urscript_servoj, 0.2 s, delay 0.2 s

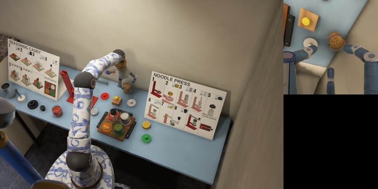R joints -3 48 -19 72 15 55 3, 656 -92 890, 12 -5 -99, 93 -34 13, 68, tips 0 -42 146, 36 21 146, -36 21 146. Torso joints 496. Base. Camera -420 -406 2195, 60 12 -79, 14 -99 -5
servoj([-0.0561, 0.8378, -0.3385, 1.2528, 0.2620, 0.9685, 0.0584])
rq_move(134)
set_thumb([0.000, -0.042, 0.146])
set_index([0.036, 0.021, 0.146])
set_middle([-0.036, 0.021, 0.146])
set_torso([0.496])
set_base([0.000, 0.000, 0.0000])

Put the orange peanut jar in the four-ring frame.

servoj([-0.0150, 0.9244, -0.2943, 1.1172, 0.2625, 0.9954, -0.0280])
rq_move(133)
set_index([0.037, 0.021, 0.146])
set_middle([-0.037, 0.021, 0.146])
set_base([0.000, 0.000, -0.0001])
